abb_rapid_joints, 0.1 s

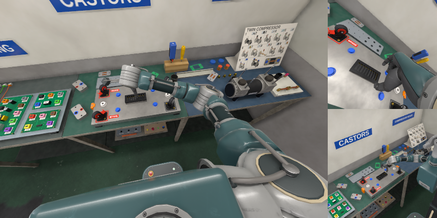R joints 58 15 -68 101 24 -94 69, 563 73 165, 1 1 -100, 100 -1 0, 42, tips 15 8 125, 15 86 125, 7 44 75, -10 40 66, -21 39 59. Torso joints 733. Base. Head -10 60. Camera 138 -13 657, 48 -9 -87, -17 -98 0
MoveAbsJ [57.8,15.3,-67.8,101.3,24.0,-94.3,69.0], vmax, fine, tool0;
g_MoveTo 42.2;
Set_thumb [14.6,7.8,124.7];
Set_index [14.8,86.3,125.2];
Set_middle [6.5,43.6,74.5];
Set_ring [-9.7,40.1,65.7];
Set_little [-21.4,39.4,59.3];
Set_torso [733.2];
Set_base [0.0,0.0,0.0];
Set_head [-10.0,59.9];

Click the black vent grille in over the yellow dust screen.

MoveAbsJ [58.7,19.0,-64.9,109.1,27.2,-99.8,68.7], vmax, fine, tool0;
g_MoveTo 41.8;
Set_thumb [14.6,7.5,124.7];
Set_index [14.7,85.8,125.2];
Set_middle [6.5,43.6,74.6];
Set_ring [-9.7,40.1,65.1];
Set_little [-21.3,39.4,59.4];
Set_head [-9.9,59.8];
